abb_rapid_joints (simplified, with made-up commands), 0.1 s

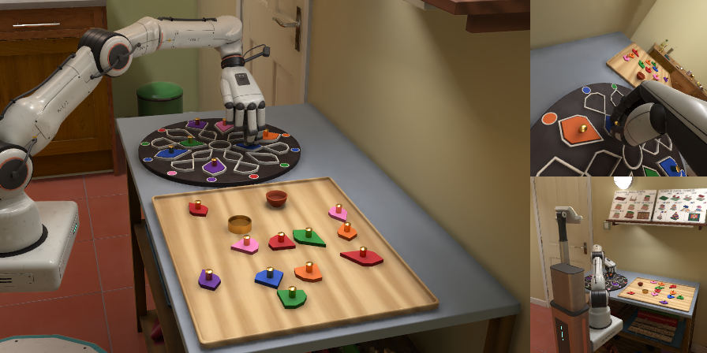R joints -45 52 47 -74 122 77, 623 389 45, 0 1 -100, 29 -96 -1, 3, tips 21 53 176, 34 79 178, 9 76 177, -14 61 80, -31 59 73. Torso joints 359. Base. Camera 508 -1400 789, 8 90 -43, 100 -8 2
MoveAbsJ [-45.2,51.9,47.5,-73.8,121.7,76.9], v10, fine, tool0;
g_MoveTo 3.2;
Set_thumb [20.9,53.2,176.2];
Set_index [33.8,79.2,177.7];
Set_middle [8.7,76.3,177.4];
Set_ring [-14.0,60.6,79.7];
Set_little [-31.1,59.1,72.6];
Set_torso [359.5];
Set_base [0.0,0.0,0.0];

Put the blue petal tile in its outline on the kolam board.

MoveAbsJ [-45.2,51.9,47.4,-73.8,121.7,76.8], v10, fine, tool0;
g_MoveTo 4.9;
Set_thumb [20.9,52.0,176.3];
Set_index [33.8,80.7,177.7];
Set_middle [8.7,77.8,177.4];
Set_ring [-14.2,60.9,79.2];
Set_little [-30.3,58.5,73.1];
Set_base [0.0,-0.1,0.0];
